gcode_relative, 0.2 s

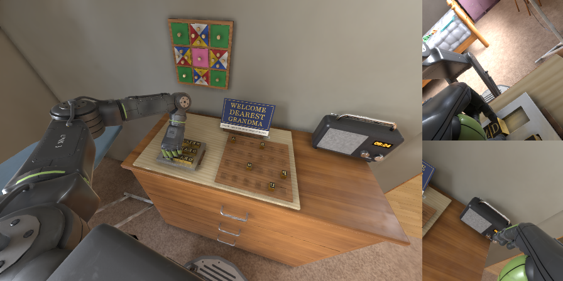R 436 -306 353, 0 0 -100, 100 0 0, 96, tips 15 -12 123, 21 106 124, 4 106 125, -13 107 122, -28 104 102. L 401 337 46, 0 -1 -100, 99 11 0, 12, tips 16 -28 124, 15 -64 125, 7 -46 63, -10 -43 56, -22 -41 51. Base. Head 24 45. Camera 97 33 534, 65 28 -71, 40 -92 0

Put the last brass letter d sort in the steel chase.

T2 G91 G1 X0.0 Y0.0 Z0.0 A0.0 B0.0 C0.0 S15.9
T2 M100 (thumb) -0.1 5.8 1.0
T2 M100 (index) -0.5 -7.4 0.9
